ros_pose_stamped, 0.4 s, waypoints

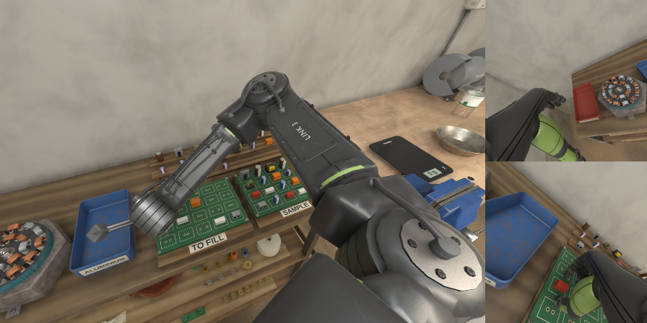R 450 -97 30, 3 0 -100, 95 -32 2, 22, tips 15 21 124, 15 72 125, 7 44 67, -10 40 59, -22 41 54. L 462 372 329, 0 0 -100, -100 0 0, 96, tips 15 12 123, 21 -106 124, 4 -106 125, -13 -107 122, -28 -104 102. Base. Head -42 43. Camera 85 -53 546, 54 -48 -69, -66 -75 0
right_pose: {position: {x: 0.4504, y: -0.0966, z: 0.0303}, orientation: {x: 0.812, y: 0.584, z: 0.010, w: 0.008}}
right_gripper: {position: 0.0218}
right_thumb: {thumb_x: 0.0148, thumb_y: 0.0214, thumb_z: 0.1243}
right_index: {index_x: 0.0146, index_y: 0.0721, index_z: 0.1251}
right_middle: {middle_x: 0.0067, middle_y: 0.0444, middle_z: 0.0670}
right_ring: {ring_x: -0.0098, ring_y: 0.0400, ring_z: 0.0595}
right_little: {little_x: -0.0220, little_y: 0.0407, little_z: 0.0535}
left_pose: {position: {x: 0.4616, y: 0.3722, z: 0.3292}, orientation: {x: 0.707, y: -0.707, z: 0.000, w: 0.002}}
left_gripper: {position: 0.0960}
left_thumb: {thumb_x: 0.0150, thumb_y: 0.0120, thumb_z: 0.1231}
left_index: {index_x: 0.0211, index_y: -0.1057, index_z: 0.1242}
left_middle: {middle_x: 0.0040, middle_y: -0.1062, middle_z: 0.1253}
left_ring: {ring_x: -0.0126, ring_y: -0.1069, ring_z: 0.1215}
left_little: {little_x: -0.0281, little_y: -0.1044, little_z: 0.1022}
base: {forward: 0.0000, left: 0.0000, turn_left: 0.000}
head: {pan: -0.725, tilt: 0.756}

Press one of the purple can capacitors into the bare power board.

right_pose: {position: {x: 0.4859, y: -0.1127, z: 0.0592}, orientation: {x: 0.812, y: 0.584, z: 0.010, w: 0.008}}
right_gripper: {position: 0.0225}
right_thumb: {thumb_x: 0.0152, thumb_y: 0.0208, thumb_z: 0.1242}
right_index: {index_x: 0.0147, index_y: 0.0725, index_z: 0.1252}
right_middle: {middle_x: 0.0067, middle_y: 0.0436, middle_z: 0.0741}
right_ring: {ring_x: -0.0098, ring_y: 0.0401, ring_z: 0.0640}
right_little: {little_x: -0.0213, little_y: 0.0391, little_z: 0.0591}
left_pose: {position: {x: 0.4618, y: 0.3721, z: 0.3291}, orientation: {x: 0.707, y: -0.707, z: 0.000, w: 0.001}}
base: {forward: -0.0011, left: -0.0005, turn_left: 0.000}
